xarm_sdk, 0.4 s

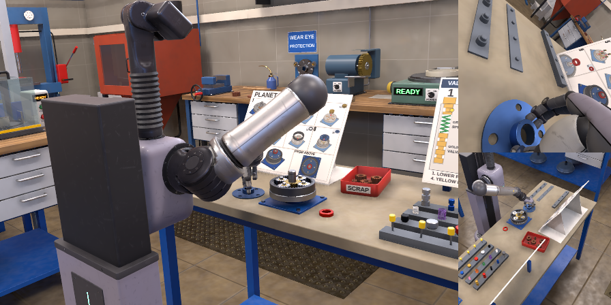R 401 6 819, -1 -1 -100, 71 71 -1, 32, tips 13 16 105, 20 61 105, 5 61 105, -8 34 56. Base. Camera -599 -863 1268, 71 66 -24, 67 -74 -6
arm.set_servo_cartesian([401.3, 5.6, 818.5, -179.6, 0.0, 135.1])
arm.set_gripper_position(337)
arm.move_thumb(12.8, 16.2, 104.9)
arm.move_index(19.8, 60.7, 105.2)
arm.move_middle(5.4, 60.8, 105.4)
arm.move_ring(-8.1, 33.8, 55.6)
base.move(0.0, 0.0, 0.0)

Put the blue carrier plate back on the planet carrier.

arm.set_servo_cartesian([402.0, 5.4, 834.7, -179.6, 0.0, 135.1])
arm.set_gripper_position(143)
arm.move_thumb(14.8, 38.8, 98.7)
arm.move_index(18.8, 48.6, 103.1)
arm.move_middle(5.4, 49.7, 102.1)
arm.move_ring(-8.1, 33.8, 52.6)
base.move(0.0, 0.1, 0.0)
